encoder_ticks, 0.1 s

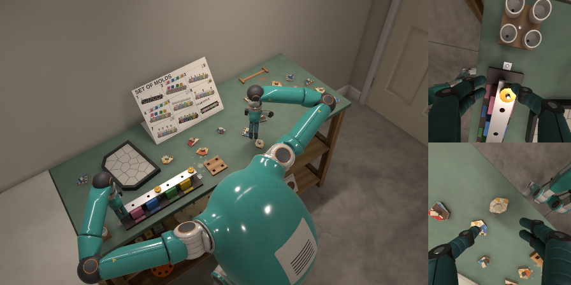R joints -38 91 86 134 -69 99 100, 287 -389 109, 0 -1 -100, -51 86 0, 67, tips 0 -43 145, 12 42 147, -12 42 147. L joints 93 90 -45 116 -78 101 46, 450 307 95, 0 1 -100, 99 -11 0, 42, tips 0 28 145, 12 -31 147, -12 -31 146. Torso joints 354. Base. Camera -374 516 1354, 47 -45 -76, -75 -66 -7
1616,3089,3031,3571,1263,3176,3190,67,0,-43,145,12,42,147,-12,42,147,3104,3070,1540,3370,1162,3194,2572,42,0,28,145,12,-31,147,-12,-31,146,354,0,0,2048

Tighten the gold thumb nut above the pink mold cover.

1614,3089,3028,3573,1262,3173,3192,68,0,-43,145,12,42,147,-12,42,147,3123,3029,1523,3349,1148,3198,2585,48,0,34,146,12,-31,147,-12,-31,146,355,0,0,2047
